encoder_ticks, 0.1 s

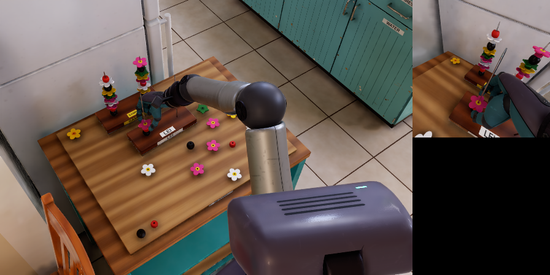R joints 21 43 12 85 50 31 -55, 667 3 103, -3 37 -93, 98 17 4, 22, tips 15 20 124, 15 70 125, 7 45 66, -10 42 59, -22 41 54. Torso joints 665. Base. Camera -91 335 1141, 47 -35 -81, -58 -82 2
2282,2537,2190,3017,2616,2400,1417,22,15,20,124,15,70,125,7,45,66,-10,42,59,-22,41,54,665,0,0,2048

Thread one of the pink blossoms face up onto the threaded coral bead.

2278,2531,2186,3018,2615,2400,1426,24,15,18,124,15,72,125,7,45,66,-10,42,59,-21,40,55,665,0,0,2048
